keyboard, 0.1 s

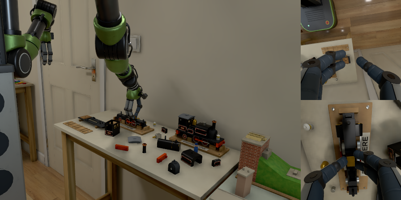R -69 388 1166, -1 100 -1, -62 -1 -79, 10, tips 0 -14 145, 12 13 146, -12 13 146. L -490 131 1157, 0 100 0, -58 1 81, 20, tips 0 19 146, 12 -18 147, -12 -18 147. Base. Camera 452, 1 25 97, 100 -4 0

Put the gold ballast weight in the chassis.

R> x10 L> s1
